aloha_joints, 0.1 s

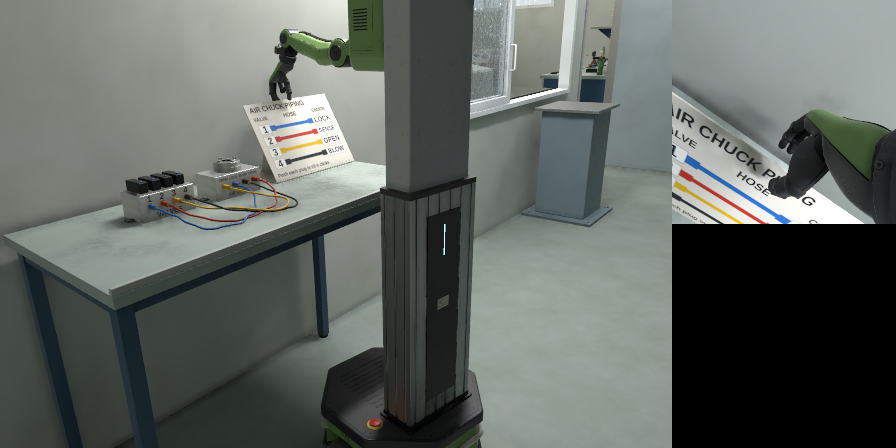R joints 64 -6 43 -85 -7, 710 -91 1127, -26 -5 -96, 95 18 -27, 47, tips 15 16 124, 24 78 125, 6 78 125, -10 40 66. Torso joints 872. Base. Camera -1088 1082 1343, 75 -58 -32, -63 -78 -4
[1.109, -0.096, 0.750, -1.488, -0.114, 0.49, 0.015, 0.016, 0.124, 0.024, 0.078, 0.125, 0.006, 0.078, 0.125, -0.010, 0.040, 0.066, 0.872, 0.000, 0.000, 0.000]

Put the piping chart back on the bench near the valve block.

[1.065, -0.095, 0.780, -1.475, -0.118, 0.39, 0.015, 0.020, 0.124, 0.024, 0.073, 0.125, 0.006, 0.073, 0.125, -0.010, 0.040, 0.066, 0.872, 0.000, 0.000, 0.000]
